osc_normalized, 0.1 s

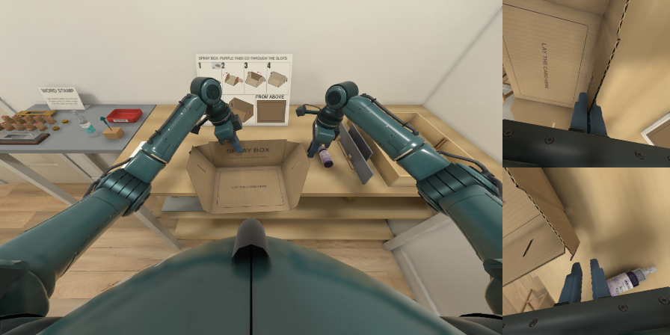R 544 -212 854, 2 11 -99, 97 -23 -1, 15. L 537 42 881, 3 -34 -94, 100 4 2, 1. Base. Head 0 49. Camera 108 0 1266, 66 0 -75, 0 -100 0

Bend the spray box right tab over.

[0.017, 0.017, 0.000, -0.032, 0.008, 0.130, 0.74, 0.000, 0.000, 0.000, 0.000, 0.000, 0.000, 1.00, 0.000, 0.000, 0.000, 0.000, 0.000]
